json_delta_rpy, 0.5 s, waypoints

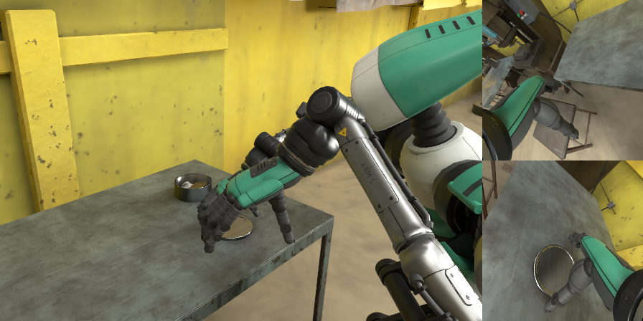R 544 -245 626, 3 -4 -100, 93 36 1, 96, tips 15 -28 114, 21 122 114, 4 122 115, -13 122 111, -29 119 90. L 523 180 847, 0 0 -100, -100 0 0, 96, tips 15 12 123, 21 -106 124, 4 -106 125, -13 -107 122, -28 -104 102. Camera 563 713 1185, -4 -93 -37, -100 3 2

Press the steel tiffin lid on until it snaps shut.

{"right": {"position": {"x": -0.8, "y": 0.4, "z": -12.0}, "rotation": {"roll": 0.0, "pitch": 0.0, "yaw": 0.8}, "thumb": {"thumb_x": -0.1, "thumb_y": 0.6, "thumb_z": 0.7}, "index": {"index_x": -0.1, "index_y": 0.1, "index_z": 0.4}, "middle": {"middle_x": 0.0, "middle_y": -0.1, "middle_z": 0.1}, "ring": {"ring_x": 0.1, "ring_y": -0.8, "ring_z": 0.6}, "little": {"little_x": -0.3, "little_y": -0.5, "little_z": 0.4}}, "left": {"position": {"x": -0.1, "y": -0.1, "z": 0.3}, "rotation": {"roll": -0.1, "pitch": -0.1, "yaw": 0.0}}}
